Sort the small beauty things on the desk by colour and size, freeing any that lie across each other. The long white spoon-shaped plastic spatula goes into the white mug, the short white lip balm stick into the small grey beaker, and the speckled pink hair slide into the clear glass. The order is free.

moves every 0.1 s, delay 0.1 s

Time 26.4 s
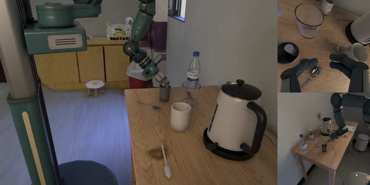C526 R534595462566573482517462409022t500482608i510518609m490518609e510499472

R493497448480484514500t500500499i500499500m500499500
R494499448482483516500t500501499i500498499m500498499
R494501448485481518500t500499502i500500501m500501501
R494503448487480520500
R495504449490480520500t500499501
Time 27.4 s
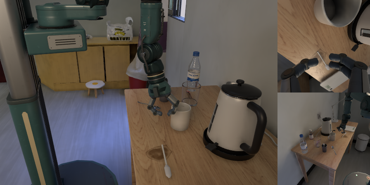C526 R527600407524596482592472473020t500482608i510517609m490517609e505489425

R497509477504488510500
R498508485504491507500
R498508488503493505500
R497508490503494505500
R497510491504493506500
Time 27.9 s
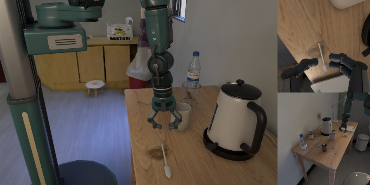C526 R526605396510599492599489491020t500482608i510517609m490517609e506494411

R498513492504491506500
R499512493504492506500
R499509495503495504500
R499505498502497502500
hold
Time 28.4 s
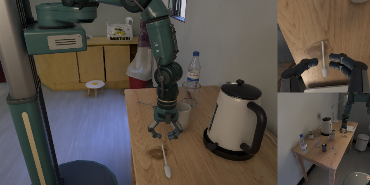C526 R525611392500600500600500503020t500482608i510517609m490517609e504502406

hold
hold
hold
R499499501
R499499502
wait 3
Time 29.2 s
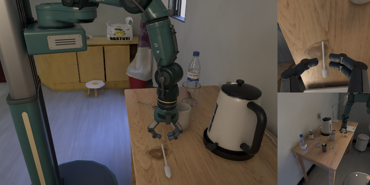C526 R525612392500600500600500504020t500482608i510517609m490517609e504503406

R499505500
R499511500
R499518501
R499523501
R499522500
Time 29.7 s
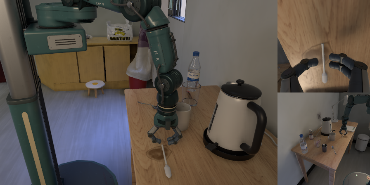C526 R525618392500600500600500504020t500482608i510517609m490517609e504508406

R499517500499500500500
R499511500
R499506501
R499502500
hold
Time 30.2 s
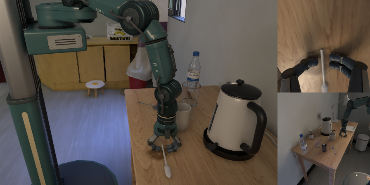C526 R526625392500600500600500504020t500482608i510517609m490516609e503517407

hold
R499501501t500504500i500496500m500496500
Rt500505500i500495500m500495500
hold
Rt500503500i500496500m500496500
Rt500503501i500496501m500496501
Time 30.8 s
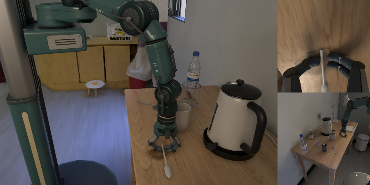C526 R526625392500600500600500504012t500486608i510513609m490513609e503517407

Ri500496501m500496501
Rt500503501i500496501m500496501
R498501501t500504500i500495500m500495500
Rt500504500i500495500m500495500
Rt500499500i500499500m500499500
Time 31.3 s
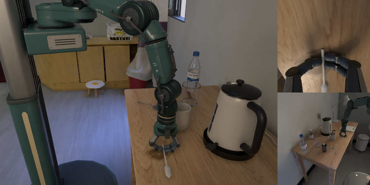C526 R526625392500600500600500504003t500490608i510507609m490507609e503517407

Rt500501498i500499499m500499499
Rt500502498
Rt500504498i500498499m500498499
R498497501t500503499
R498492501
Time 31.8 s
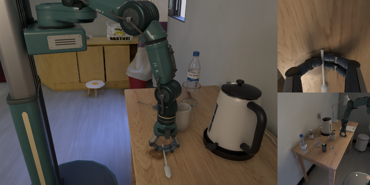C526 R526625392500600500600500504002t500491607i510506608m490506608e503517407

R499487500
R499484501
R499483501
R499485501t500504498i500497498m500497498
R499491500m500496498
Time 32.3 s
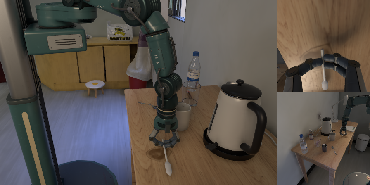C526 R525619392500600500600500504001t500491608i510506609m490506609e504510407

R499497500i500496498
Rt500505498
hold
R499499501t500505497
R500497502501501499500
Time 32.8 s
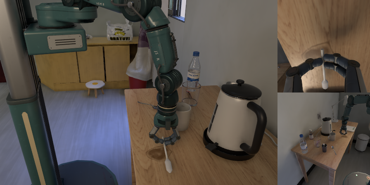C526 R525617392500600500600500504001t500491608i510506609m490506609e504508406

R501495503501502497500
R502492505502503495500
R503490507503504493500
R504489508503505492500e494488494
R504488508503505493500e493488495
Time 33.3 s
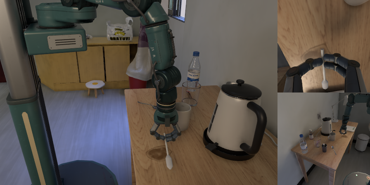C526 R527614394507600503600493499001t500491608i510506609m490506609e504504405

R503489507503505493500e490492496
R504490508503505493500
R504488509504505493500
R505487511505505493500
R507485512506507492500
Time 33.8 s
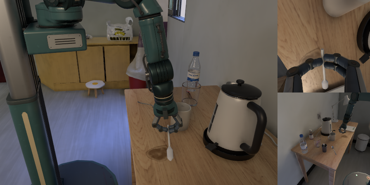C526 R530608398520598507597481489001t500491608i510506609m490506609e498499404

R509482515508508490500
R512477520511510488500
R514472524514512488500
R517468528517513488500
R519466531520513488500e494486506
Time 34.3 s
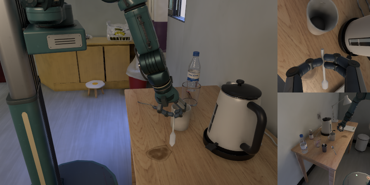C526 R536596408540590518588467467001t500491608i510506609m490506609e486496406

R521465532522513489500e507481505
R524466533523513492500e514482507
R524467534525511495500e515487507
R523470535526510498500
R521476532524508500500
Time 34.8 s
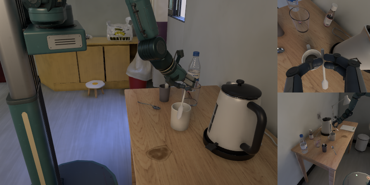C526 R549577426561569539571474435001t500491608i510506609m490506609e488487410

R518484528521506501500
R513492521515503501500
R508498513509502501500i500496499m500495497
R503499506
hold
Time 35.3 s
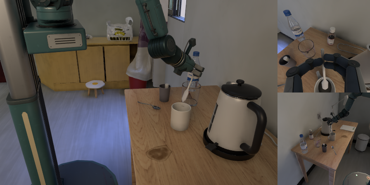C526 R558570438565555553564499423001t500491608i510506609m490506609e494488414

hold
R498500501
hold
R499500501
R498505499501500499500
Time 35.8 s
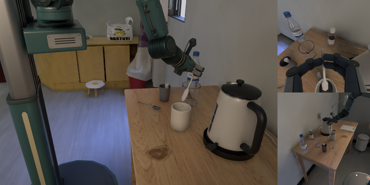C526 R558570439565554554564500423001t500491608i510506609m490506609e494489414

R497512498
R495521496501500499500
R494529495
R493533495
R492533496
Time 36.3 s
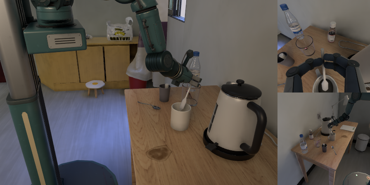C526 R556581437566552555564501423001t500491608i510506609m490506609e495497412

R492530497
R494525496
R496517497
R497509499
hold
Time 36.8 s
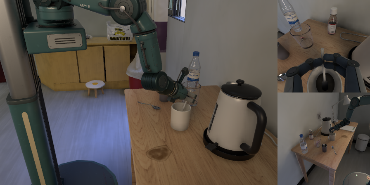C526 R553594435566552555564501423001t500491608i510506609m490506609e496511410

R499500501
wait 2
Rt500504497i500497498m500496498
Rt500501499i500499499m500499499
Rt500499500i500501500m500501500
Rt500498500i500502500m500502500
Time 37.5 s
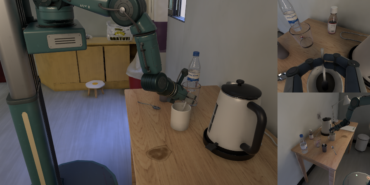C526 R553595435566552554564500423001t500491608i510506609m490506609e496512410

Rt500496500i500504500m500504500
Rt500493500i500509500m500508500
Rt500495500
Ri500505500
hold
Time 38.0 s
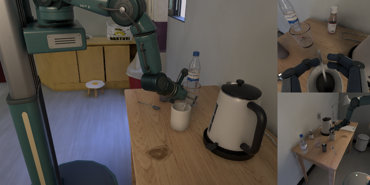C526 R553595435566552554564500423015t500484608i510514609m490513609e496512410

hold
R499499500
R498495499
R497489498
R494481496499500500500
R490473494498500502500t500497500i500504500m500504500
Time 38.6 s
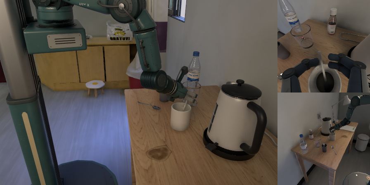C526 R552592434566552554564500423017t500484608i510515609m490515609e495509409

R486466491496500505500t500489500i500512500m500512500
R484463488493500509500t500486500i500514500m500514500
R482465486490499513500
R482468487489499514500
R486476490491500511500t500498500
